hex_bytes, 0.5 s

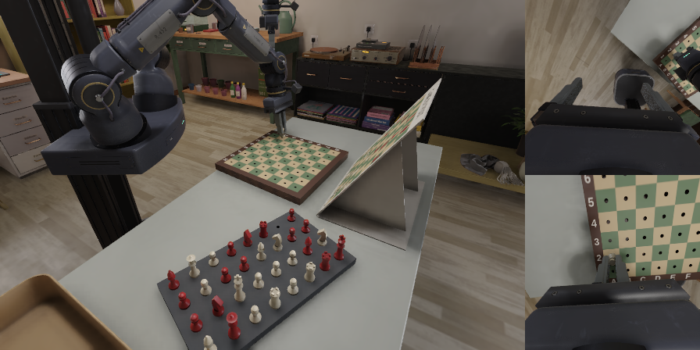R 60 406 927, 14 98 -11, -61 0 -79, 11. L 31 180 1186, 0 100 0, -2 0 -100, 110. Base. Camera 468, -1 55 84, 100 2 0

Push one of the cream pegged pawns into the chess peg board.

7DA806900800800800FFF7F98037FB800800800000800800800
